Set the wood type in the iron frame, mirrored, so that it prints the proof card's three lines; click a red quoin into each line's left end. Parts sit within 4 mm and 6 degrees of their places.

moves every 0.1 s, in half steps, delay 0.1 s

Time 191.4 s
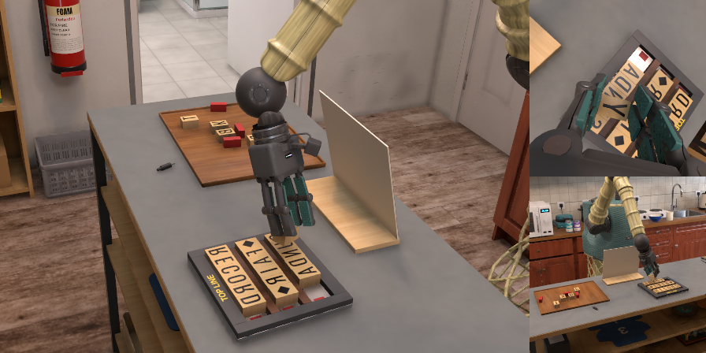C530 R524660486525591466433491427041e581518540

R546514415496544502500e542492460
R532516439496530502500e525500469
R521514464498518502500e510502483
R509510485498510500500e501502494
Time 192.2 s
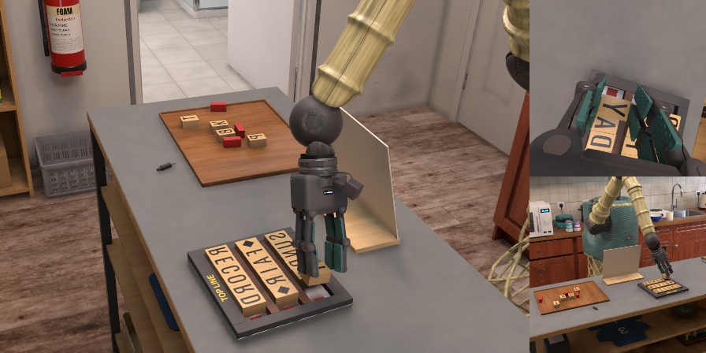C530 R534664466509590457411488456041e591516529

R500504500
R500508500
R500512500
R500512500
R500512500
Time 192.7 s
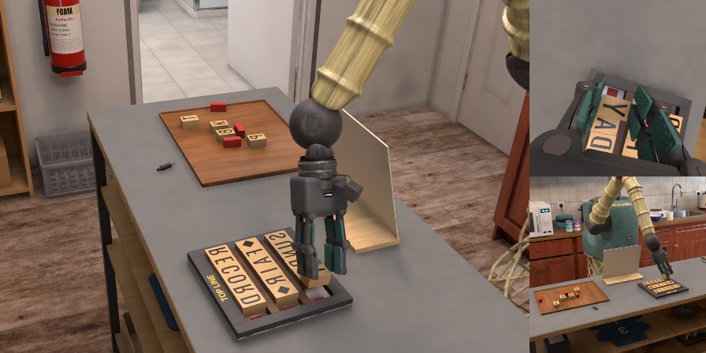C530 R534665466509590457411488456041e590517529

R500510502
R502510502
R504508502
R506504501
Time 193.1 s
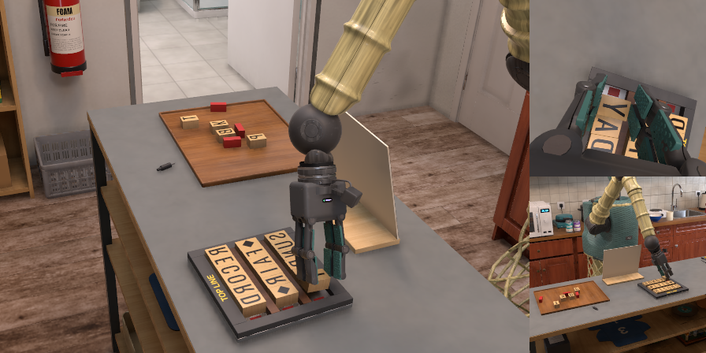C530 R534668466509590457411488456041e588518530

R504502502502500498500
R500504500505500489500
R498508498509500485500
R498510498509500487500
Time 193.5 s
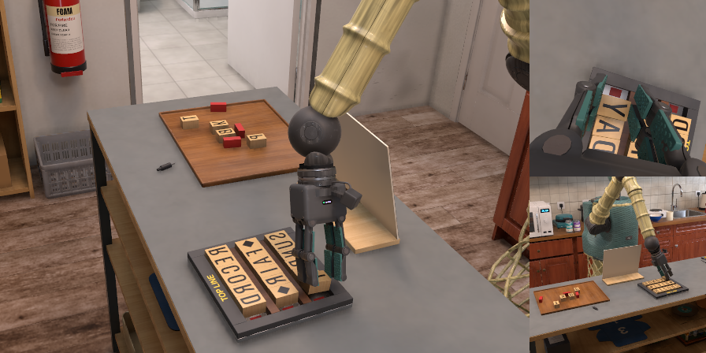C530 R534669466512590458411491456041e587519528

R498510500505500491500
R496508504503500494500
R496508504502500496510
R500506502500500500504
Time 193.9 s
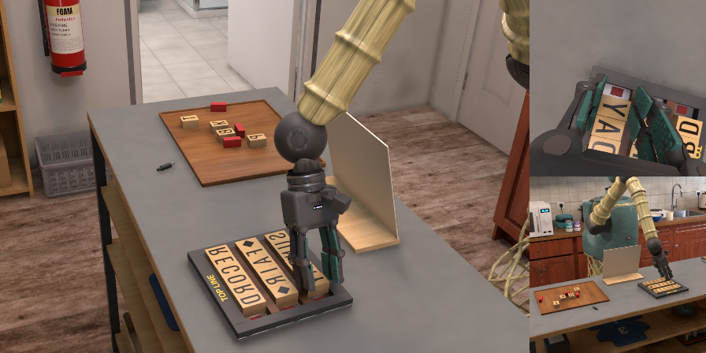C530 R533670466519591463411500455041e587523522

R502502500
hold
R500498498
hold
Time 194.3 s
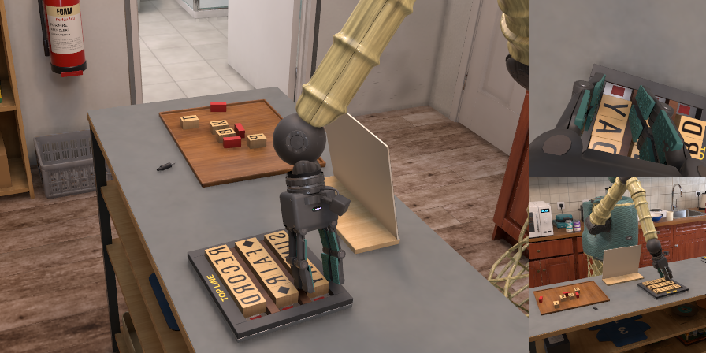C530 R533671467519591462411500455045e587523523

hold
hold
hold
R500486500
R500470502
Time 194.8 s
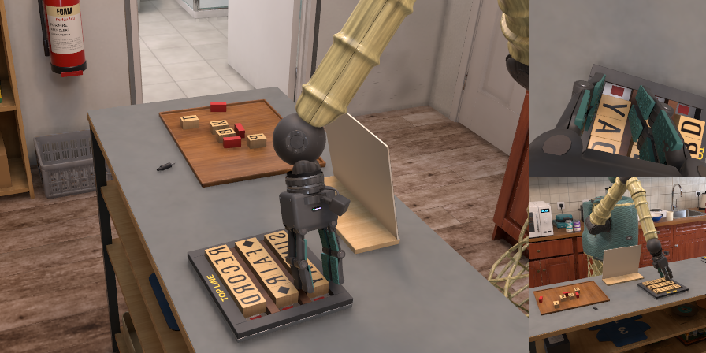C530 R533671466519591462411500455045e587523522

R498462516
R491462535500502500507
R480470564500504500500
R471480591500506498500
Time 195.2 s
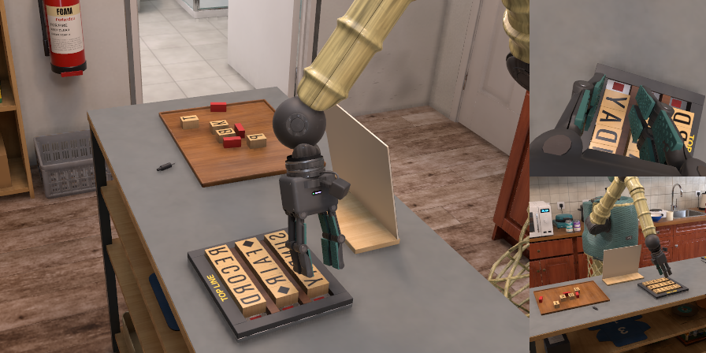C530 R532664470518591462410500456049e590519526

R465490612500506498500e476482563
R464498622500506500500e472486565
R462500624500508500500e473488569
R462500624500508500500e473490569
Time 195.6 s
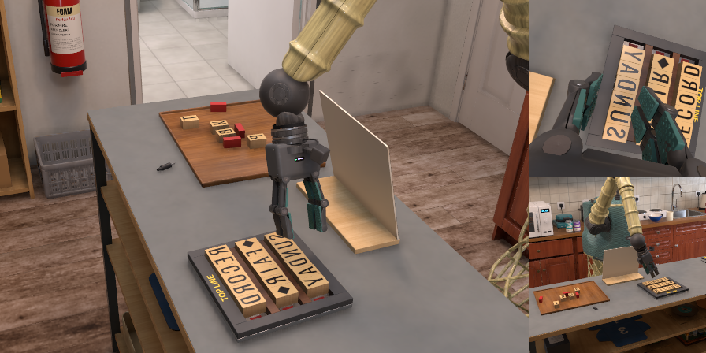C530 R525661493517591461408500460052e586514540

R462500626502506500500e473494569
R462500626502506500500e475496569
R460500625502508500500
R460498625502508500500
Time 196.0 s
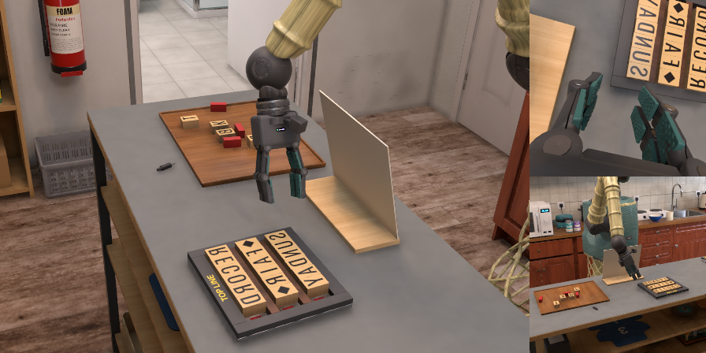C530 R517661521515590460406500465052e579513556

R460498627502508500500
R460500627500506502500
R462500626500506502500
R462500626502508500500e479512556
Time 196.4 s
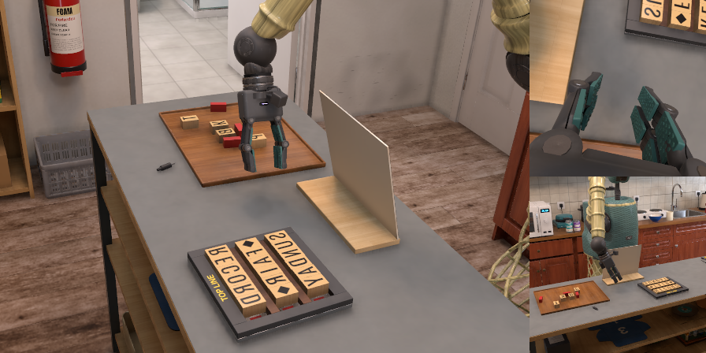C530 R509661548512590459404500470052e575514572

R460500625502508500500e479514550
R460500623502506500500
R460500625502508500500
R462500626502508500500
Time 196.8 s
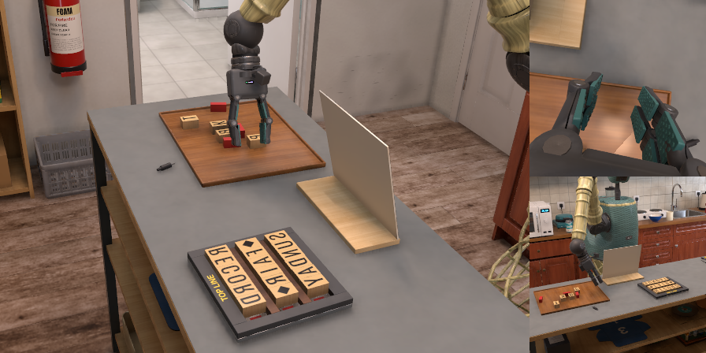C530 R500661576510590459403500476052e570517586

R462498624500506502500
R462498624500506502500
R462500624502508500500
R460500625502508500500
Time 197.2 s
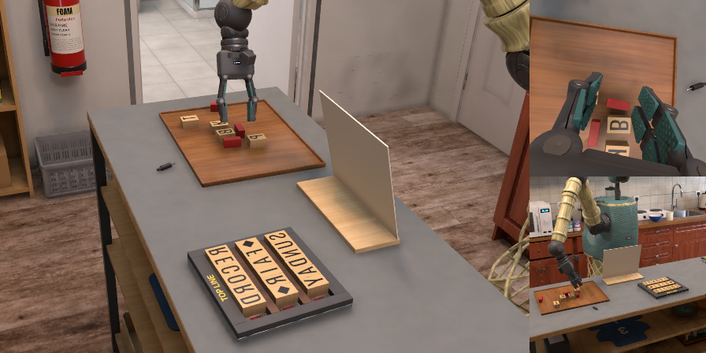C530 R492661604508590458402500481052e566522601

R460502625500508500500
R462504624500508502500
R467510612502506502500
R471514593502506502500e478544542
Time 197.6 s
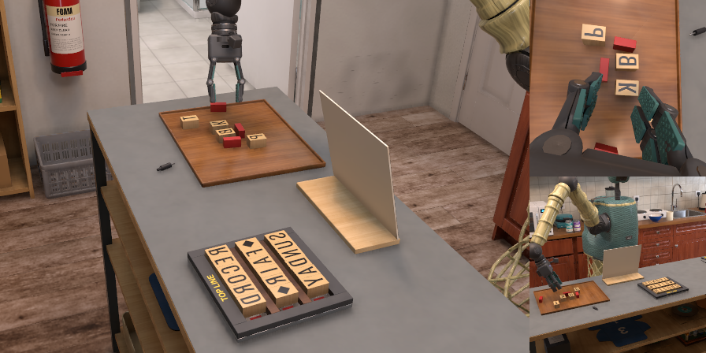C530 R484661632506590457401500487052e562530615

R478516564
R488512537
R497506514502502500500
hold
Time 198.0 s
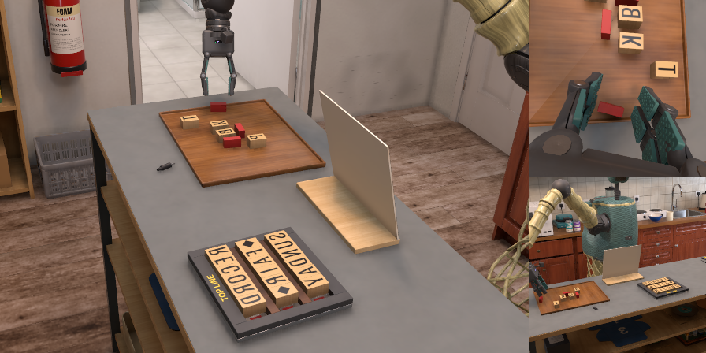C530 R479665648504590458401500489052e558538623

hold
hold
hold
hold
